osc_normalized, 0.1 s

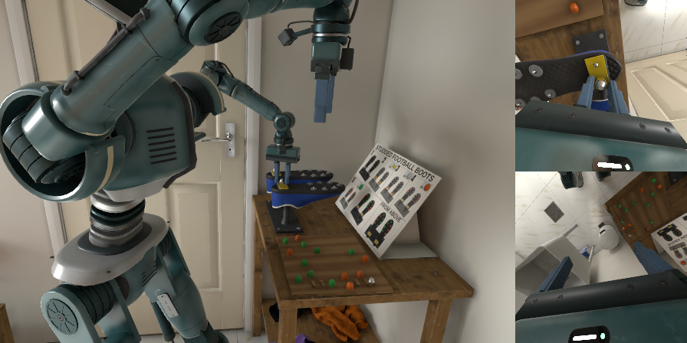R 413 52 487, 0 0 -100, 0 100 0, 110. L 245 509 170, 0 0 -100, -100 6 0, 25. Base. Camera 475 -613 583, -26 91 -32, 96 28 2

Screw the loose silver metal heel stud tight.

[0.000, 0.000, 0.000, 0.000, 0.000, 0.000, -1.00, -0.003, -0.001, -0.001, 0.003, -0.001, 0.329, 0.55, 0.000, 0.000, 0.000]
